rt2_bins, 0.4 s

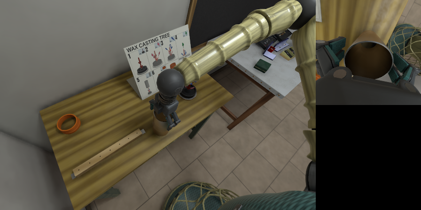R 586 -97 137, 0 1 -100, -99 13 0, 112. Base. Camera 414 147 707, 35 -40 -85, -69 -72 6

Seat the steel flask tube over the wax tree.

0 128 128 128 128 128 128 71 128 128 128
